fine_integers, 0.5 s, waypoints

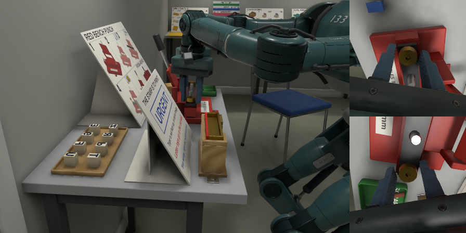R 509 -83 857, 0 0 -100, 91 40 0, 36. L 507 93 858, 0 0 -100, 95 -32 0, 36. Base. Camera 489 893 1126, 8 -92 -38, -100 -9 1
50914,-8330,85720,17144,26304,58,3621,50735,9294,85765,25535,18226,-2,3584,0,0,0

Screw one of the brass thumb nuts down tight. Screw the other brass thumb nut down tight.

50917,-8368,85738,9338,29963,13,3621,50740,9281,85768,19653,24522,-67,3584,-12,6,-1
